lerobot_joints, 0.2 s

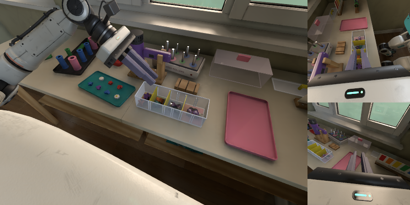R joints 88 101 -75 136 -91 34 11, 465 -273 229, 78 45 -42, 50 -87 0, 18. L joints 44 62 -28 111 110 -80 137, 434 179 134, 10 -73 -67, -99 -14 0, 16. Torso joints 212. Base. Head 25 52. Camera 138 33 424, 56 27 -78, 43 -90 0
{"right_j1.pos": 87.6, "right_j2.pos": 100.7, "right_j3.pos": -75.3, "right_j4.pos": 136.2, "right_j5.pos": -91.0, "right_j6.pos": 33.8, "right_j7.pos": 11.3, "right_grip.pos": 14, "left_j1.pos": 44.1, "left_j2.pos": 61.6, "left_j3.pos": -27.9, "left_j4.pos": 110.6, "left_j5.pos": 110.4, "left_j6.pos": -79.8, "left_j7.pos": 137.2, "left_grip.pos": 13, "t1.pos": 211.8, "forward.pos": 0.0, "left.pos": 0.0, "turn_left.pos": 0.0, "pan.pos": 25.4, "tilt.pos": 51.7}

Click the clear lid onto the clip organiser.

{"right_j1.pos": 87.6, "right_j2.pos": 100.6, "right_j3.pos": -75.3, "right_j4.pos": 136.2, "right_j5.pos": -91.2, "right_j6.pos": 33.9, "right_j7.pos": 11.5, "right_grip.pos": 14, "left_j1.pos": 41.5, "left_j2.pos": 63.6, "left_j3.pos": -25.9, "left_j4.pos": 109.2, "left_j5.pos": 113.3, "left_j6.pos": -79.4, "left_j7.pos": 133.8, "left_grip.pos": 13, "t1.pos": 211.9, "forward.pos": -0.2, "left.pos": 0.0, "turn_left.pos": 0.0, "pan.pos": 25.4, "tilt.pos": 51.7}
